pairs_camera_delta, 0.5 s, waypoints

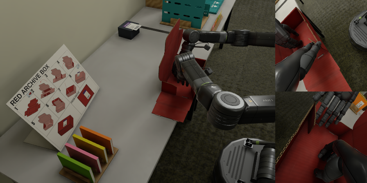R 260 -94 1308, 11 63 77, -54 69 -48, 30, tips 15 24 125, 21 69 125, 4 70 125, -12 70 122, -27 72 110. L 227 21 1114, -12 91 40, -38 33 -86, 31, tips 55 -104 74, 27 -146 93, 4 -153 102, -17 -145 98, -40 -123 85. Base. Camera 1647, -3 -72 -69

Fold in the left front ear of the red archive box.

R: position x=+1 y=+5 z=+6 rotation rx=+0.7 ry=+0.4 rz=-0.2 grip=+6 thumb thumb_x=+0 thumb_y=+0 thumb_z=+0 index index_x=+0 index_y=+12 index_z=+2 middle middle_x=+0 middle_y=+0 middle_z=+1 ring ring_x=+0 ring_y=+0 ring_z=+0 little little_x=+0 little_y=+0 little_z=+0 | L: position x=+0 y=+0 z=+0 rotation rx=+0.0 ry=+0.1 rz=+0.0 grip=-1 thumb thumb_x=+0 thumb_y=+0 thumb_z=+0 index index_x=+0 index_y=+2 index_z=+3 middle middle_x=+0 middle_y=-1 middle_z=+0 ring ring_x=+0 ring_y=+0 ring_z=+0 little little_x=+0 little_y=+0 little_z=+0
